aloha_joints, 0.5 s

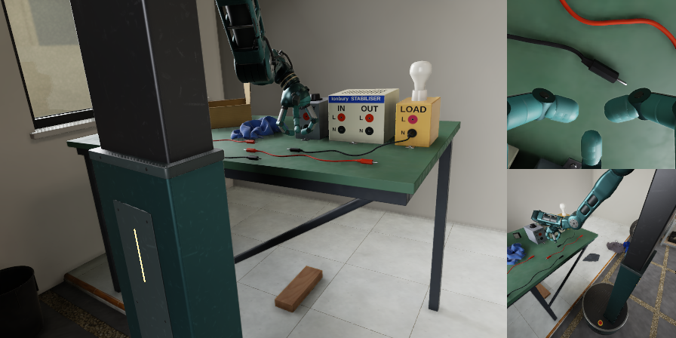R joints -29 33 64 -41 -109 -77, 508 154 51, 1 -3 -100, -12 99 -3, 26, tips 0 -21 137, 18 11 137, -19 11 137. Torso joints 804. Base. Camera -436 -523 305, 70 65 -30, 66 -74 -8
[-0.505, 0.569, 1.109, -0.711, -1.900, -1.350, 0.18, 0.000, -0.021, 0.137, 0.018, 0.011, 0.137, -0.019, 0.011, 0.137, 0.804, 0.000, 0.000, 0.000]

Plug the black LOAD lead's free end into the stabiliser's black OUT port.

[-0.469, 0.453, 1.170, -0.696, -1.844, -1.335, 0.18, 0.000, -0.021, 0.137, 0.018, 0.011, 0.137, -0.018, 0.011, 0.137, 0.804, 0.000, 0.000, 0.000]
